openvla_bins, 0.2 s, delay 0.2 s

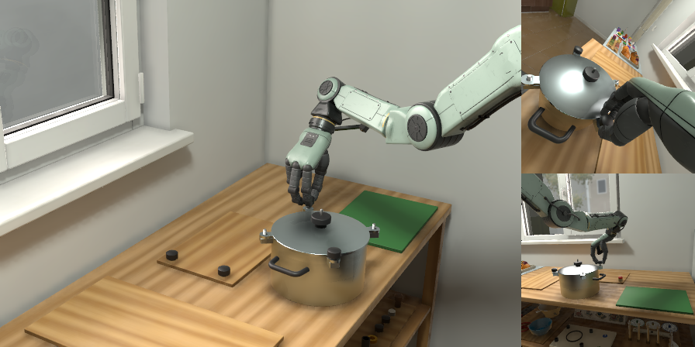R 118 58 1787, -3 93 37, -61 28 -74, 21, tips 19 34 148, 31 73 150, 8 76 149, -14 52 68. Base. Camera 1662, 2 -93 -37

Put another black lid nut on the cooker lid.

127 127 128 128 128 128 13 128 128 128 128 128 128 128 128 128 128 128 128 128 128 128
